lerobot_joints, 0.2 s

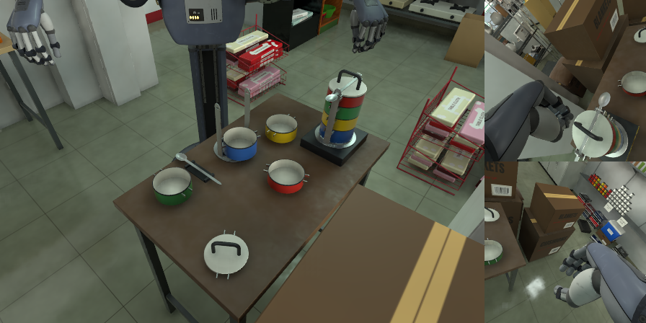R joints 8 111 6 117 96 -59 46, 468 -381 371, 4 14 -99, 98 -18 2, 26, tips 15 26 124, 21 67 126, 4 68 125, -12 68 122, -28 70 109. L joints 127 87 -103 118 80 -82 40, 459 411 352, -1 0 -100, -99 -15 1, 0, tips 12 -44 120, 19 -47 124, 3 -48 124, -12 -51 122, -27 -53 109. Torso joints 694. Camera 1277 12 734, -72 7 -69, 10 99 0
{"right_j1.pos": 8.0, "right_j2.pos": 110.9, "right_j3.pos": 6.4, "right_j4.pos": 117.4, "right_j5.pos": 95.7, "right_j6.pos": -59.0, "right_j7.pos": 45.6, "right_grip.pos": 27, "right_thumb_x.pos": 14.9, "right_thumb_y.pos": 26.4, "right_thumb_z.pos": 124.5, "right_index_x.pos": 21.0, "right_index_y.pos": 67.3, "right_index_z.pos": 125.6, "right_middle_x.pos": 4.1, "right_middle_y.pos": 67.7, "right_middle_z.pos": 125.4, "right_ring_x.pos": -12.4, "right_ring_y.pos": 67.7, "right_ring_z.pos": 121.7, "right_little_x.pos": -27.7, "right_little_y.pos": 70.3, "right_little_z.pos": 109.1, "left_j1.pos": 127.3, "left_j2.pos": 86.6, "left_j3.pos": -102.6, "left_j4.pos": 117.9, "left_j5.pos": 80.0, "left_j6.pos": -82.4, "left_j7.pos": 39.6, "left_grip.pos": 0, "left_thumb_x.pos": 11.7, "left_thumb_y.pos": -43.6, "left_thumb_z.pos": 120.0, "left_index_x.pos": 19.3, "left_index_y.pos": -47.2, "left_index_z.pos": 124.3, "left_middle_x.pos": 3.5, "left_middle_y.pos": -48.3, "left_middle_z.pos": 124.3, "left_ring_x.pos": -12.4, "left_ring_y.pos": -51.1, "left_ring_z.pos": 121.8, "left_little_x.pos": -27.1, "left_little_y.pos": -53.4, "left_little_z.pos": 109.3, "t1.pos": 694.0}

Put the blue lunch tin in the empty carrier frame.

{"right_j1.pos": 15.7, "right_j2.pos": 104.9, "right_j3.pos": -1.7, "right_j4.pos": 119.2, "right_j5.pos": 92.5, "right_j6.pos": -60.1, "right_j7.pos": 47.9, "right_grip.pos": 27, "right_thumb_x.pos": 15.1, "right_thumb_y.pos": 26.7, "right_thumb_z.pos": 124.6, "right_index_x.pos": 21.0, "right_index_y.pos": 67.5, "right_index_z.pos": 125.7, "right_middle_x.pos": 4.1, "right_middle_y.pos": 67.8, "right_middle_z.pos": 125.7, "right_ring_x.pos": -12.5, "right_ring_y.pos": 67.6, "right_ring_z.pos": 121.8, "right_little_x.pos": -27.6, "right_little_y.pos": 70.2, "right_little_z.pos": 109.1, "left_j1.pos": 127.2, "left_j2.pos": 86.6, "left_j3.pos": -102.6, "left_j4.pos": 117.9, "left_j5.pos": 80.0, "left_j6.pos": -82.4, "left_j7.pos": 39.6, "left_grip.pos": 0, "left_thumb_x.pos": 13.8, "left_thumb_y.pos": -44.2, "left_thumb_z.pos": 118.4, "left_index_x.pos": 21.7, "left_index_y.pos": -45.1, "left_index_z.pos": 123.3, "left_middle_x.pos": 3.8, "left_middle_y.pos": -47.8, "left_middle_z.pos": 123.8, "left_ring_x.pos": -12.5, "left_ring_y.pos": -51.2, "left_ring_z.pos": 121.9, "left_little_x.pos": -27.2, "left_little_y.pos": -53.3, "left_little_z.pos": 109.3, "t1.pos": 694.3}
